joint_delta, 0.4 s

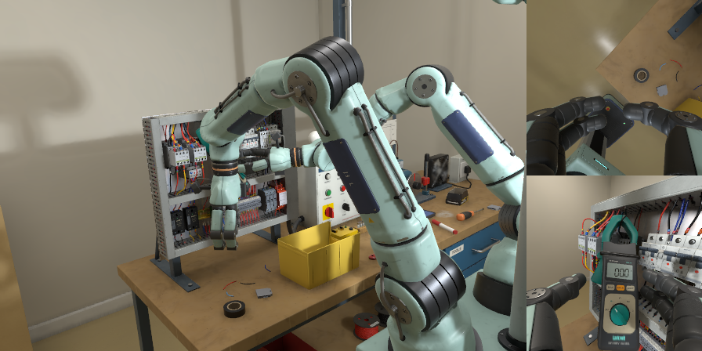R joints -41 42 -28 98 123 51 -74, 762 152 385, 67 74 -7, 74 -67 3, 93, tips 0 -59 176, 15 57 178, -15 57 178. L joints -5 8 -9 107 -43 77 121, 495 349 260, 2 2 -100, 74 -67 0, 24, tips 0 24 159, 15 -22 160, -15 -23 160. Torso joints 473. Camera -334 831 669, 79 -56 -25, -59 -80 -6

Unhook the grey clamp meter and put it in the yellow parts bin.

R501522504467509486513501i500500500m500500500 L500500500500500500499499t500499500i500500500m500500500
